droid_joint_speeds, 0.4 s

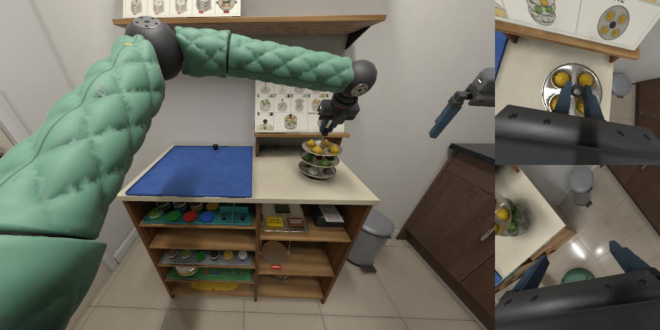R joints 139 69 -104 126 -76 99 -110, 571 -361 281, 33 -9 -94, -26 -97 0, 110. L joints 122 13 -105 94 85 -79 -89, 815 -130 208, 57 9 -82, 16 -99 0, 21. Torso joints 452. Base. Camera 148 17 397, 85 21 -49, 23 -97 -1

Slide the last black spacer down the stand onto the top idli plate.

[0.00, 0.00, 0.00, 0.00, 0.00, 0.00, 0.00, 0.00, -0.06, -0.01, -0.03, 0.03, -0.07, 0.03, 0.06, 1.00, 0.000, 0.000, 0.000, 0.000]
